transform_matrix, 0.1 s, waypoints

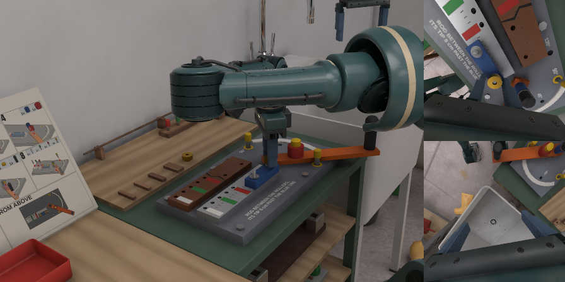R 481 1 264, 0 0 -100, 0 100 0, 110. L 275 332 57, 1 -1 -100, 99 -13 1, 34. Base. Camera -681 700 581, 88 -21 -42, -26 -97 -5
right matrix: -1.000 0.000 0.000 0.481 0.000 1.000 0.001 0.001 0.000 0.001 -1.000 0.264; gripper: 0.110
left matrix: 0.128 0.992 0.007 0.275 0.992 -0.128 -0.010 0.332 -0.009 0.008 -1.000 0.057; gripper: 0.034
base: 0.000 0.000 0.000

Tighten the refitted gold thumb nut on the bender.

right matrix: -1.000 0.000 0.000 0.481 0.000 1.000 0.001 0.001 0.000 0.001 -1.000 0.265
left matrix: -0.575 0.818 0.009 0.275 0.818 0.575 -0.006 0.332 -0.010 0.004 -1.000 0.057
base: 0.000 0.000 -0.001
